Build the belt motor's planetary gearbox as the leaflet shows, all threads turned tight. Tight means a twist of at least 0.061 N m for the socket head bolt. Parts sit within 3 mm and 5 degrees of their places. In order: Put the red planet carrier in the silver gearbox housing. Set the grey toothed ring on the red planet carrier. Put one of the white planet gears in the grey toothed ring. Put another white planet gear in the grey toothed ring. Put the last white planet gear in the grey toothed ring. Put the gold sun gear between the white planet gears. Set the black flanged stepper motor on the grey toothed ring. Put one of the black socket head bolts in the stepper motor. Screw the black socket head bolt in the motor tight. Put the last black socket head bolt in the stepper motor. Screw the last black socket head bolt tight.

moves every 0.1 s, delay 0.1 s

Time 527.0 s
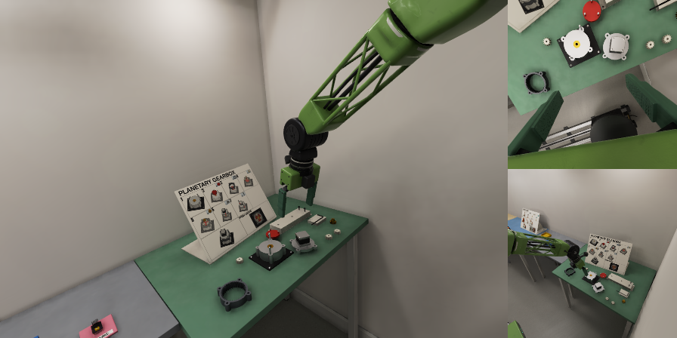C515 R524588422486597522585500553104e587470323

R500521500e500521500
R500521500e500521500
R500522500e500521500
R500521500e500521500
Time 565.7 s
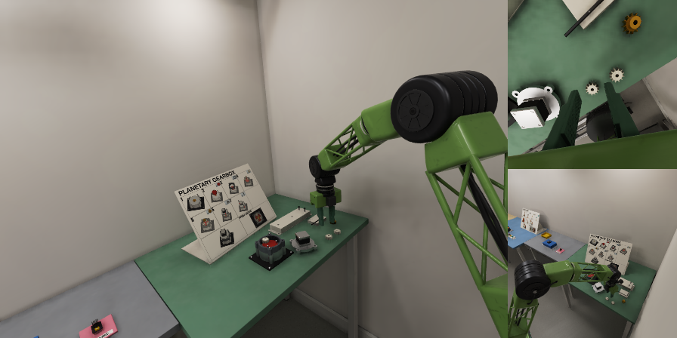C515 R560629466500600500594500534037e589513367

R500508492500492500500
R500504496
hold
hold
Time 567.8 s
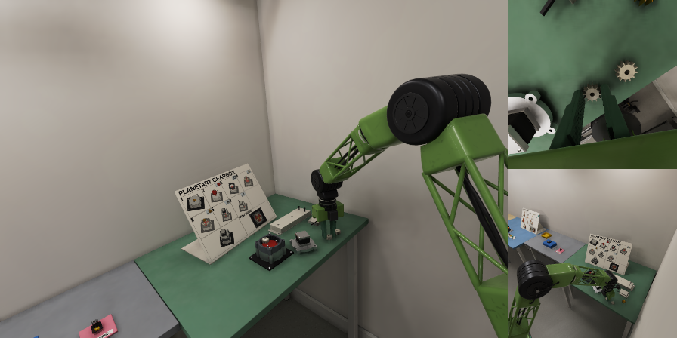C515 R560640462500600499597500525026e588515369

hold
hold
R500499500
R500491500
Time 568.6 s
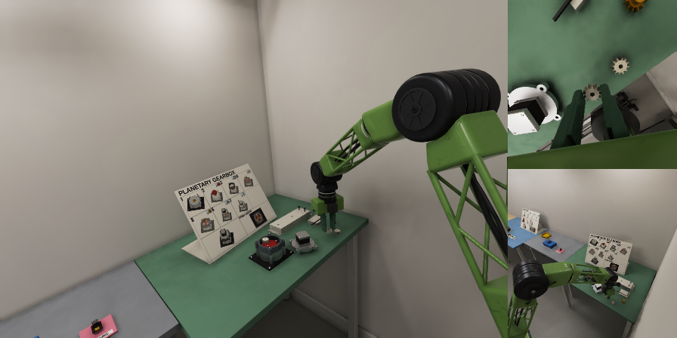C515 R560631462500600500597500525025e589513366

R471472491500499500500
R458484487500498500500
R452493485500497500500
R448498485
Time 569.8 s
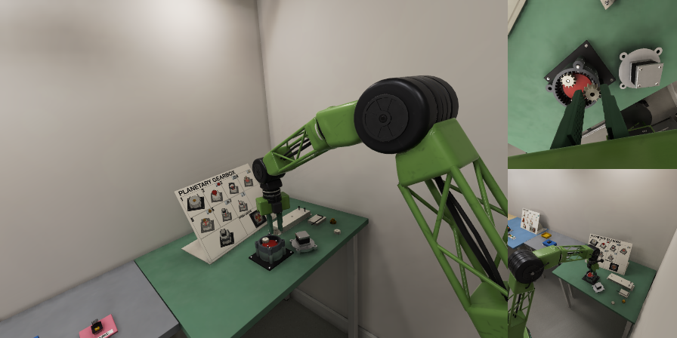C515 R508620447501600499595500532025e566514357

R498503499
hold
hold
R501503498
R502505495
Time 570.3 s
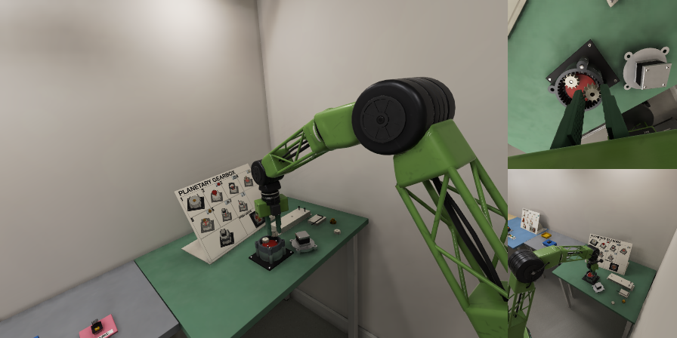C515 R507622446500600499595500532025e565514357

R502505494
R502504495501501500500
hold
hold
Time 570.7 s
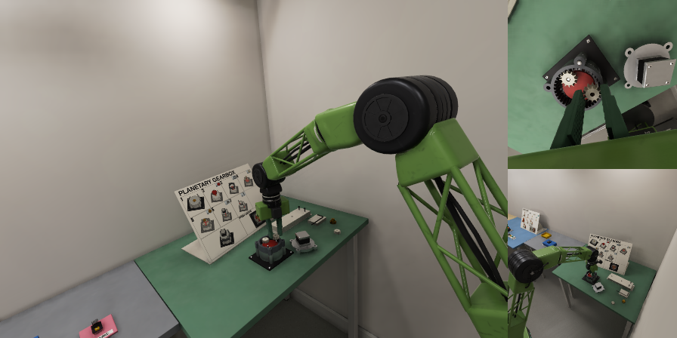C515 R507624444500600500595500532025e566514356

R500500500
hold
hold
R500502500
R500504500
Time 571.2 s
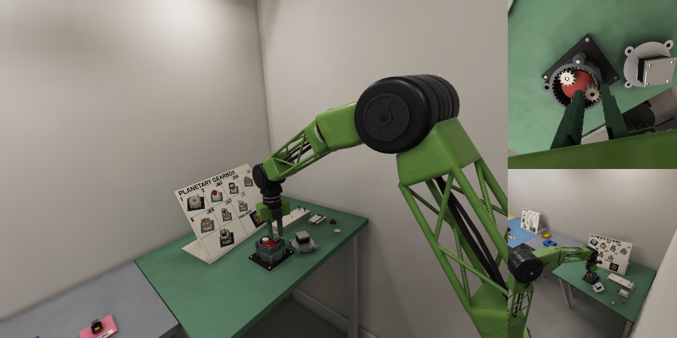C515 R508624444500600500595500531025e566513356

R500505500
R500505500
R500505500
R500505500
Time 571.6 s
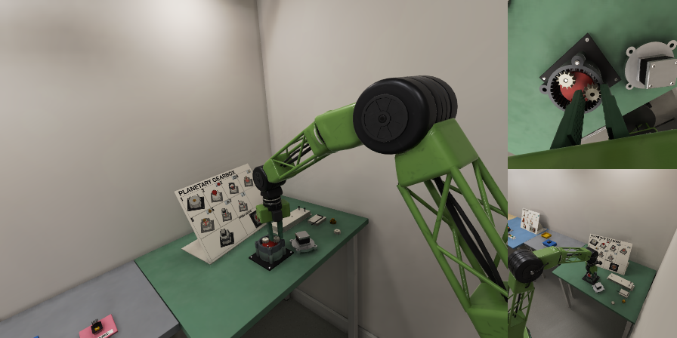C515 R508626444500600500595500531025e565514357

hold
hold
hold
R500500500500500500510
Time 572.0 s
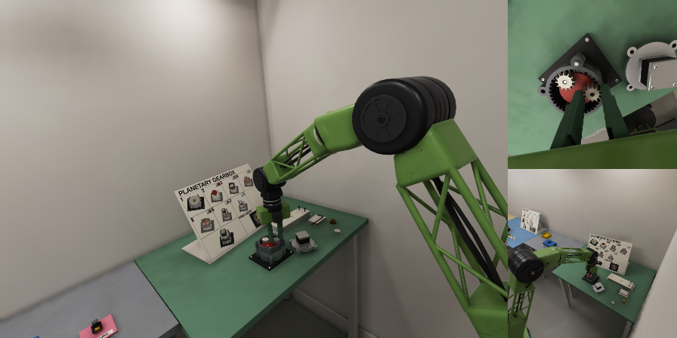C515 R508627444500600500595500531025e565514357

R500499500500500500507
hold
R500499500
R500491500
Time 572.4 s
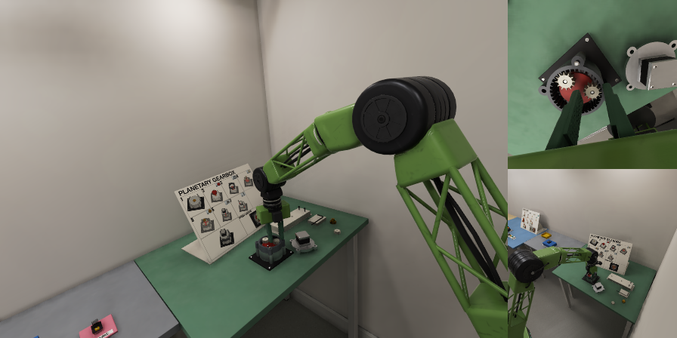C515 R508627444500600500595500531032e565514357

R500483500
R500479500
R500482500
R500489500
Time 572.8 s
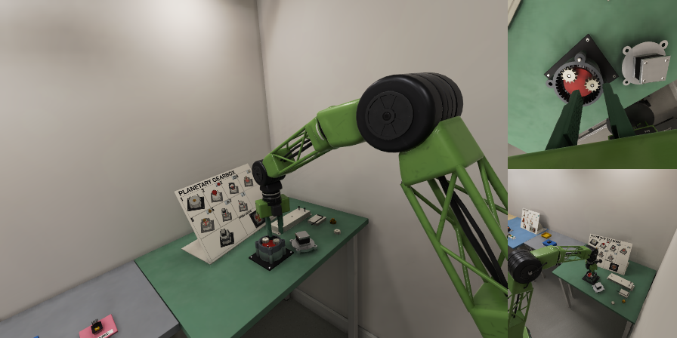C515 R508620444500600500595500531032e566513355

hold
hold
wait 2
B500500493
B500500485
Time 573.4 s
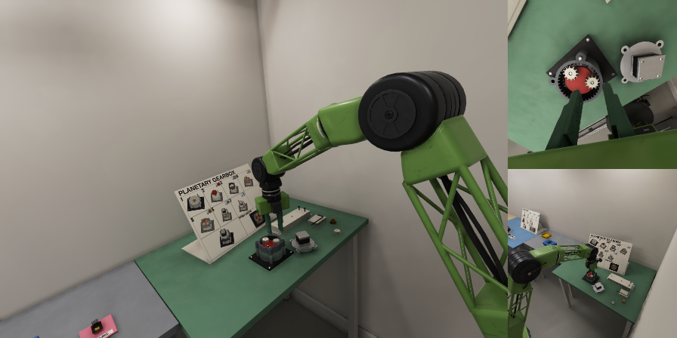C515 R508618444500600500595500531032e567512354

B500500483
hold
hold
hold
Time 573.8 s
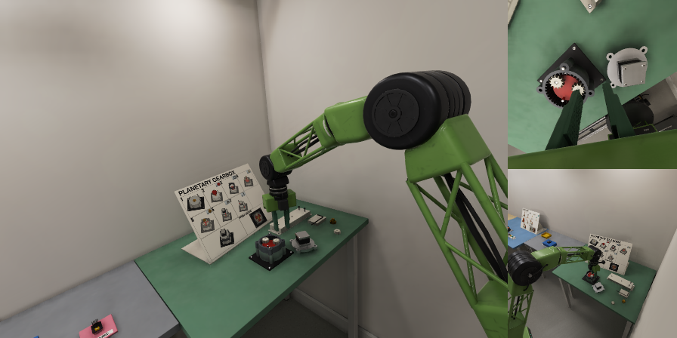C515 R514618448500600500596500528032e570512356

hold
hold
R508500503500499500505
R517500507
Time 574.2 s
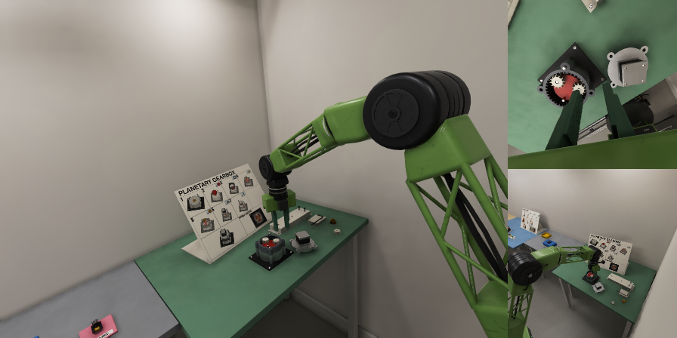C515 R514618448500600500596500528032e570512356

R530500512500497500500
R539500516500496500500
R546500518500496500500
R547501519500496500500
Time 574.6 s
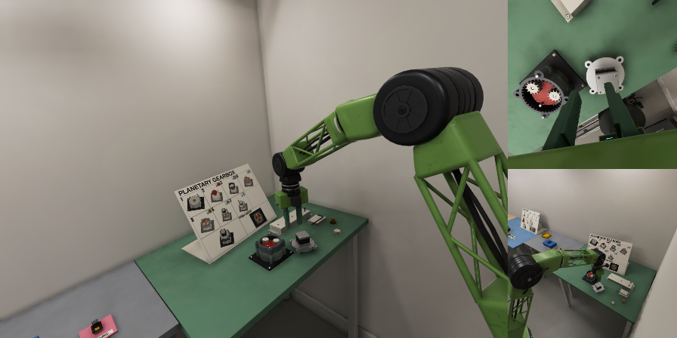C515 R530618454500600500594500533037e577511358

R549502520500496500500
R549503520500496500500
R549506519500495500500
R548508519500495499500
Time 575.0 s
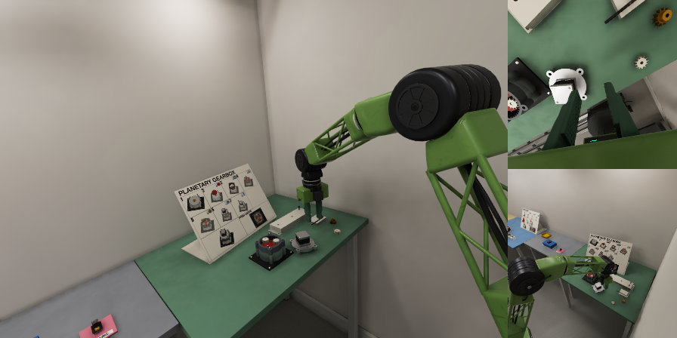C515 R551620462499600499592501539037e586511362

R546509519501496499500
R542511518501496500500
R532517513500497500500
R519524508
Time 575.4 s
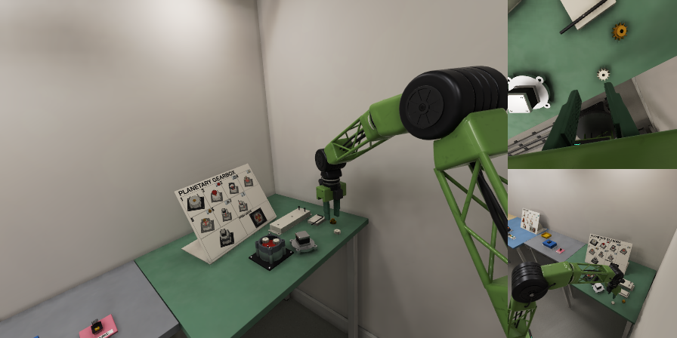C515 R569625469499600500589501545037e593513368

R508523503
R503518500
R500510500
R500504500
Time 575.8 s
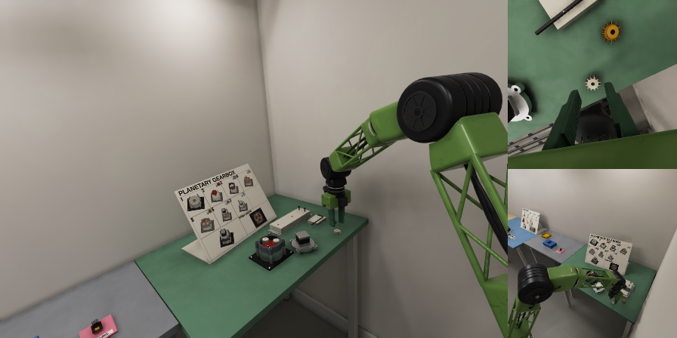C515 R571633470500600500589500545037e594515371

hold
hold
R500501500500503500500
R500503500500506500500
R500505500500511500500
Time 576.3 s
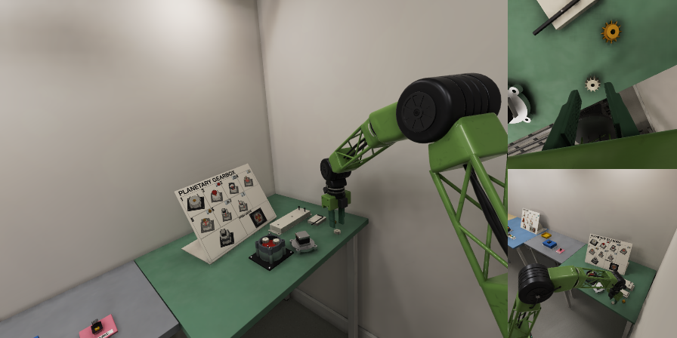C515 R571633470500600500590500543037e594515371

R500506500500514500500
R500507500500513500500
R500508500500509500500
R500511500500505500500
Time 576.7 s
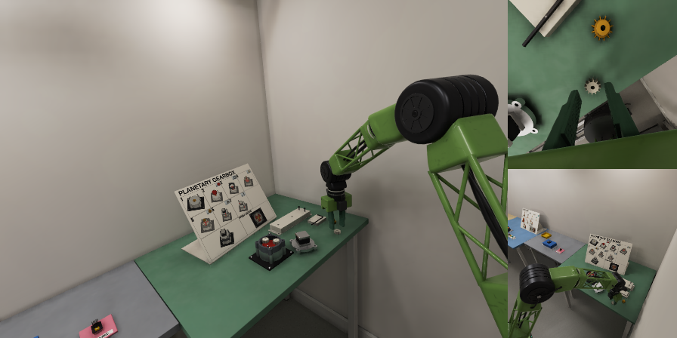C515 R571636470500600500597500525037e593516372

R500513500
R500510500
hold
hold
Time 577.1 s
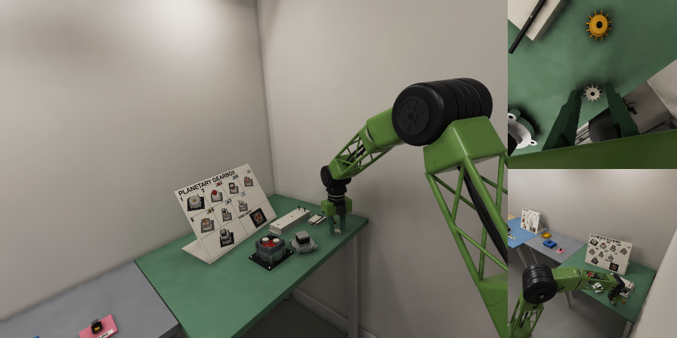C515 R571640470500600500597500523037e593517374

hold
R500500500500500500463
hold
hold
hold
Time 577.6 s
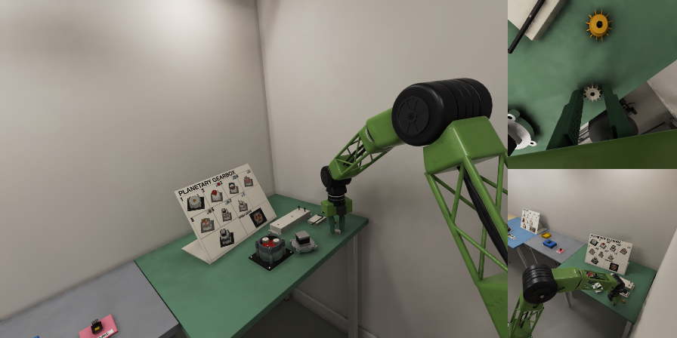C515 R571640470500600500597500523026e593517374

hold
hold
R500495500
R500487500
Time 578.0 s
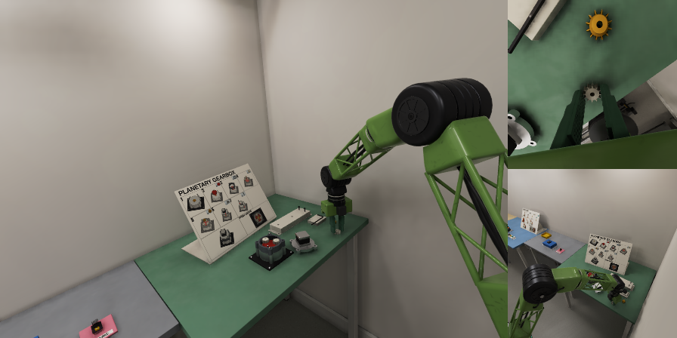C515 R571640470500600500597500523025e593517374

R500477500
R500467500
R495463498
R484466494
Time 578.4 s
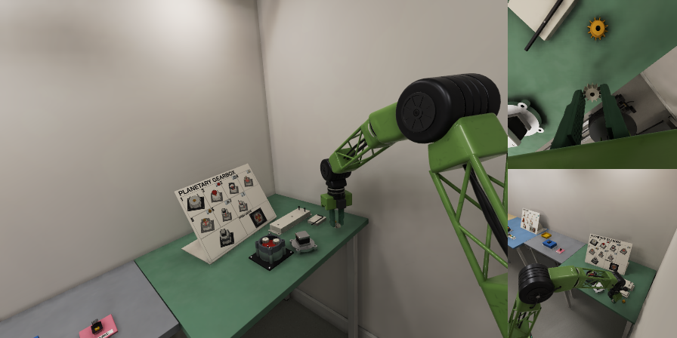C515 R571631470500600500597500523025e594514370

R471476490
R460487485
R453497482
R451499481
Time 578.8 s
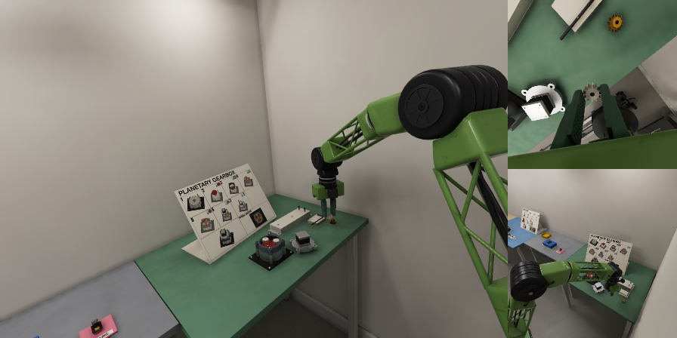C515 R557620465500600500597500523025e588512363

R451499482500499500500
R451499482
R451499482
R452499482
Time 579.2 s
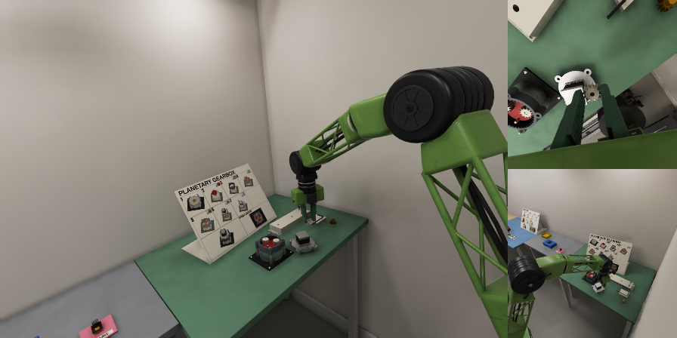C515 R536620457501600500597499523025e578512360

R453499482
R456499483
R464499486
R474500491
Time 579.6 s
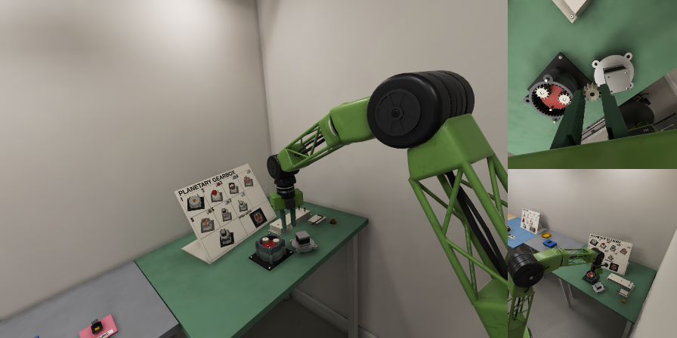C515 R517619450501600500597499523025e570513358

R485500495
R494500497
hold
hold
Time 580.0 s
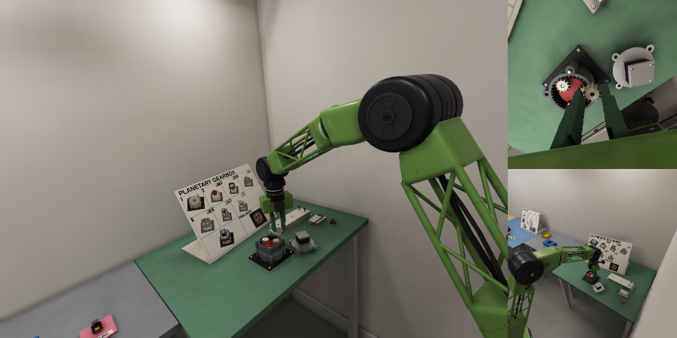C515 R511619448500600500597500524025e568513357

hold
B500500505
B500500517
B500500528
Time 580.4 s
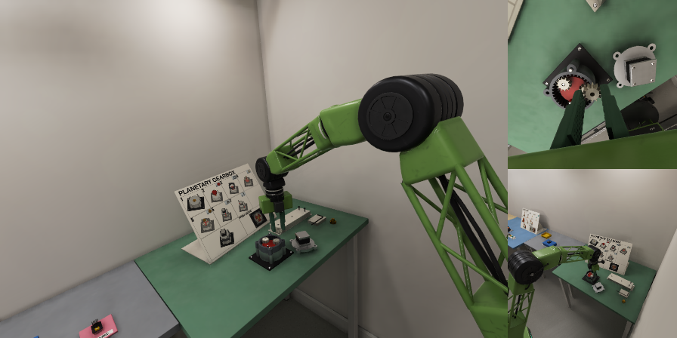C515 R508619446500600500597500525025e567513356

B500500529
B500500518
hold
hold
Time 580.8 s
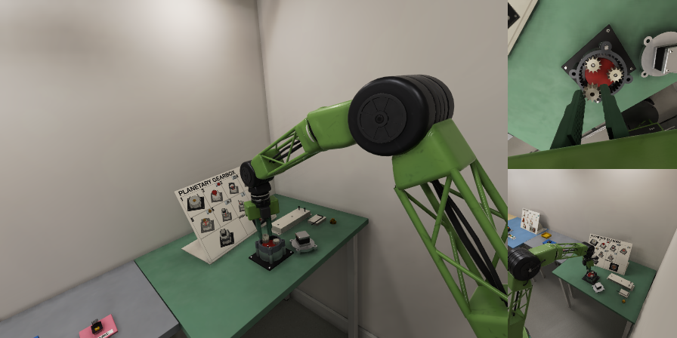C515 R498619439500600500595500531025e562513353

hold
hold
hold
R501505498
R502509495500499500500
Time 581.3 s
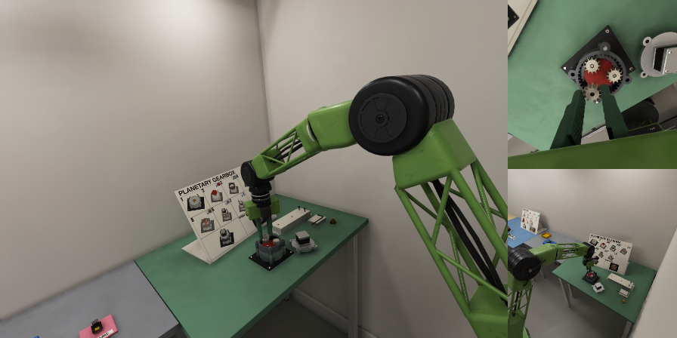C515 R498619440500600500595500531025e562513353

R503510494
R503509495500499501500
hold
R500502500
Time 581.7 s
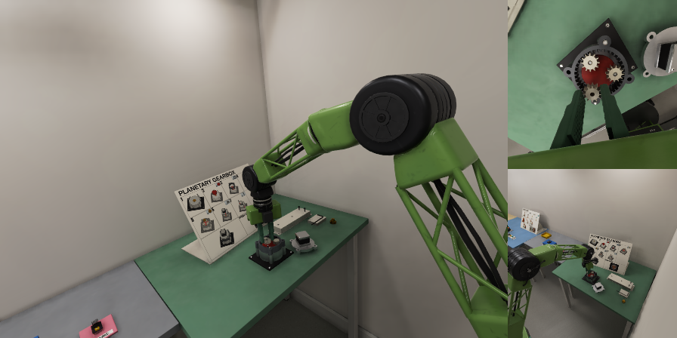C515 R499623437500600500595500532025e562513353

hold
hold
hold
R500502500
R500504500
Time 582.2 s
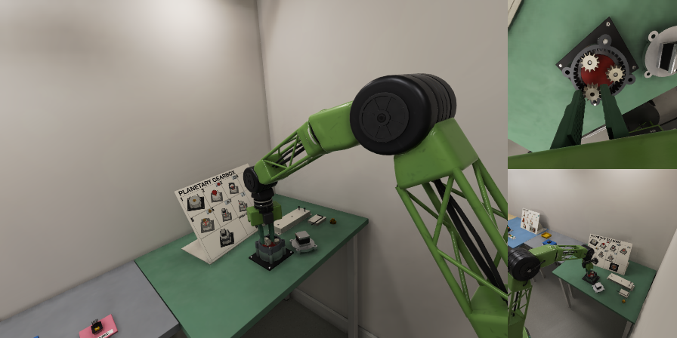C515 R499624437499600500595501532025e562513353

R500505500
R500505500
R500506500
R500505499
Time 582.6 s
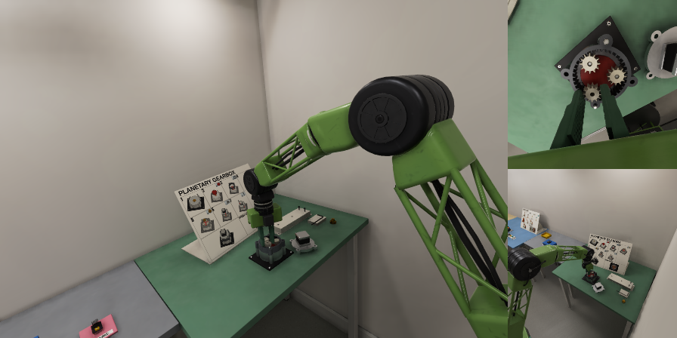C515 R499626437499600500595501532025e562513353

R500503499
hold
hold
R500500501500500500510
R500499501500500500507
